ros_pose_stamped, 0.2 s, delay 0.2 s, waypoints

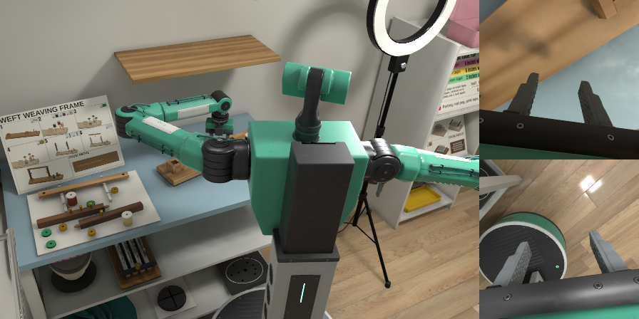R 336 -373 6, 0 0 -100, -16 -99 0, 76. L 525 227 107, 1 -1 -100, -13 -99 0, 52. Base. Camera -1032 308 1151, 81 -9 -58, -7 -100 5
right_pose: {position: {x: 0.3361, y: -0.3725, z: 0.0062}, orientation: {x: -0.997, y: 0.082, z: -0.002, w: 0.000}}
right_gripper: {position: 0.0759}
left_pose: {position: {x: 0.5250, y: 0.2265, z: 0.1069}, orientation: {x: 0.998, y: -0.064, z: 0.006, w: 0.002}}
left_gripper: {position: 0.0521}
base: {forward: 0.0000, left: 0.0000, turn_left: 0.000}

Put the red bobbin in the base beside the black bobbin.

right_pose: {position: {x: 0.3360, y: -0.3722, z: 0.0065}, orientation: {x: -0.996, y: 0.085, z: 0.000, w: 0.000}}
left_pose: {position: {x: 0.4503, y: 0.3238, z: 0.0964}, orientation: {x: 0.996, y: -0.092, z: 0.001, w: 0.001}}
base: {forward: -0.0003, left: -0.0005, turn_left: -0.001}
